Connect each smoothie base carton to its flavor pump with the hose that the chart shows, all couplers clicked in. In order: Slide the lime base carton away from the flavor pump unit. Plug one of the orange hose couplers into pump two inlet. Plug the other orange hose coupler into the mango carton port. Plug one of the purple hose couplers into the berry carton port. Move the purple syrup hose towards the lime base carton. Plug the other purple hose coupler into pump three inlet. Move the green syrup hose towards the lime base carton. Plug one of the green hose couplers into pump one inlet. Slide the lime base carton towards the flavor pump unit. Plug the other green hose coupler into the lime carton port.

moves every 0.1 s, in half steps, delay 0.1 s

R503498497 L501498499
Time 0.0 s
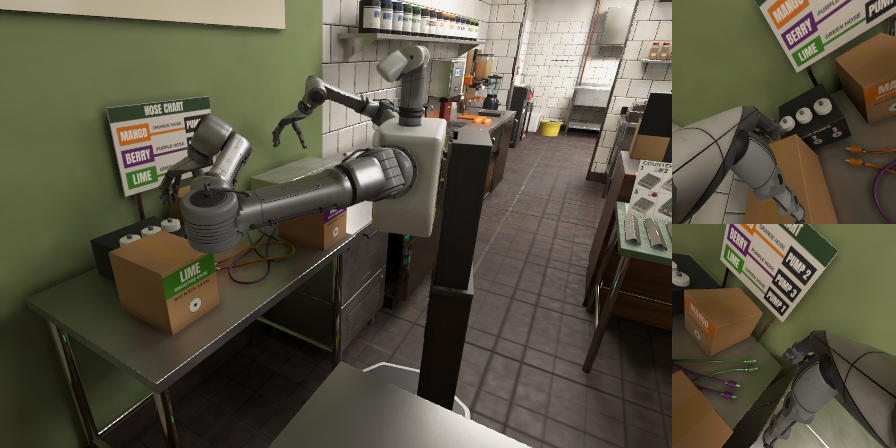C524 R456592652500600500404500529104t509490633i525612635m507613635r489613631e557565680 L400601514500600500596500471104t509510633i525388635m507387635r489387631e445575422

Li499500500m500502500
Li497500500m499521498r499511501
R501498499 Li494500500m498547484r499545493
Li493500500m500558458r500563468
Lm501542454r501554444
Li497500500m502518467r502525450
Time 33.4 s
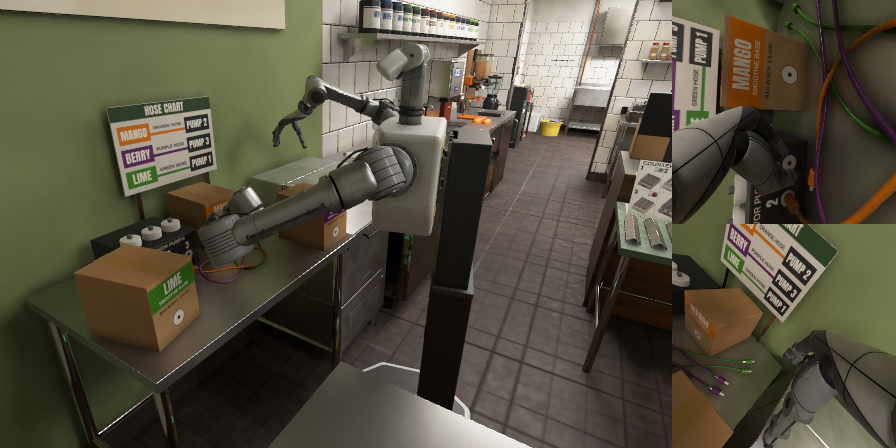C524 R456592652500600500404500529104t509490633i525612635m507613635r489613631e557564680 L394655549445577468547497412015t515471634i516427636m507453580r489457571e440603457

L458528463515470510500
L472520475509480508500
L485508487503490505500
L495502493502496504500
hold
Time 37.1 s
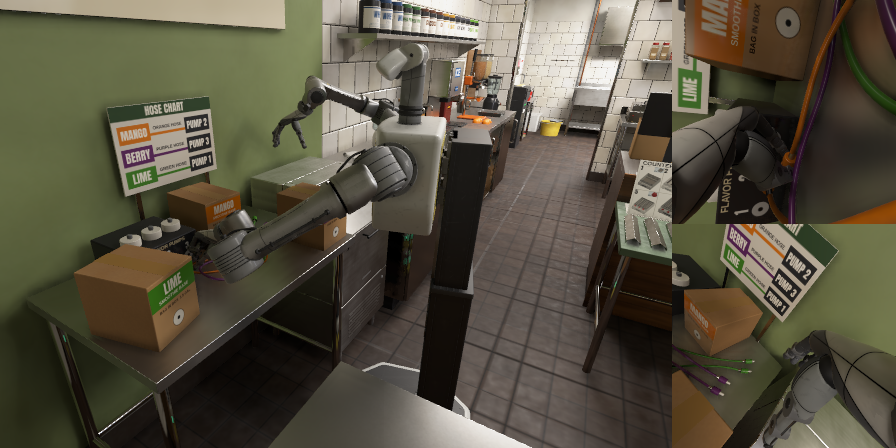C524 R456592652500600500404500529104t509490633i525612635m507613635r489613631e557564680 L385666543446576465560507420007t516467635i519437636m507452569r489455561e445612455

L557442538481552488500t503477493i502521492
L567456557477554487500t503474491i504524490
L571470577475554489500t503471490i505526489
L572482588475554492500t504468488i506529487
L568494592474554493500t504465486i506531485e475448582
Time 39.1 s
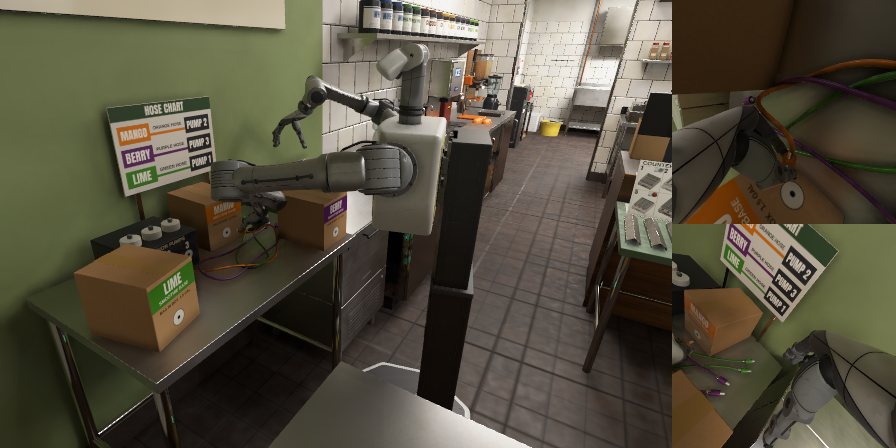C524 R456592652500600500404500529104t509490633i525612635m507613635r489613631e557564680 L417661594427568501452450428007t516467635i517436637m507451567r489453560e435581496

hold
L484504485500510503500
L467510474502518504500
L460510473502518504500t502479494i503518493r500501500
L466506484503514503500t502481494i502517494
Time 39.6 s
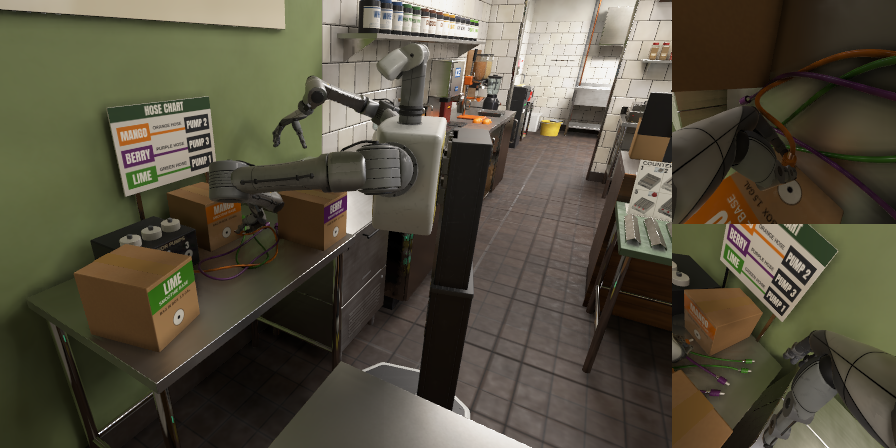C524 R456592652500600500404500529104t509490633i525612635m507613635r489613631e557564680 L414662592426567506448449431007t516467635i517436636m507451567r489453560e435580493

L478502494t502481494
L491500498t502481494i503517494
Lt502481494
Lt502481495
Lt502481495
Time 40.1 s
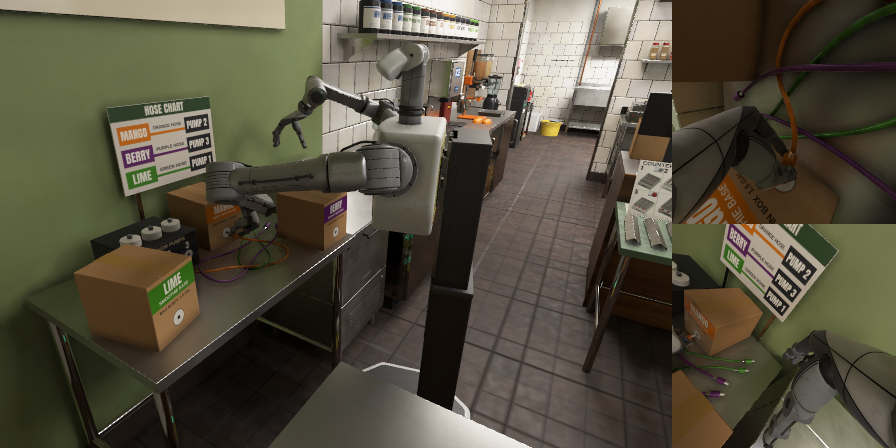C524 R456592652500600500404500529104t509490633i525612635m507613635r489613631e557564680 L409664591426567511445450434007t516467635i517436636m507451567r489454560e434580491

Lt502481495
Lt502481494
Lt502481494
Lt502481494
Lt502481495
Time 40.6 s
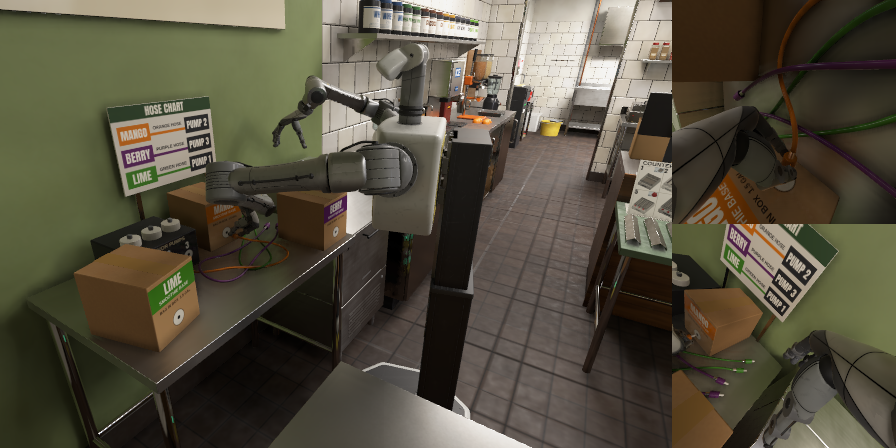C524 R456592652500600500404500529104t509490633i525612635m507613635r489613631e557564680 L409664591426566511445450434007t516467635i517436636m507451567r489454560e434580490

L501498499t502481495
L497500500t502481495
L493500502t502481494
L492498503t502481494
L490498505t502481494
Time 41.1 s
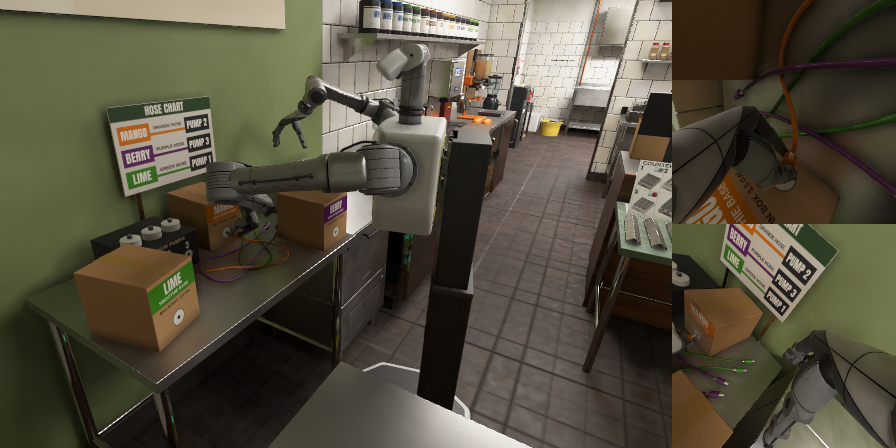C524 R456592652500600500404500529104t509490633i525612635m507613635r489613631e557564680 L408664591426566511445450434007t516467635i517436636m507451567r489454560e434580491

L490498505t502481494
L490496502t502481494
L493496502t503480494i503519493
Lt503477493i504522492m500500501
Lt503474491i504525490
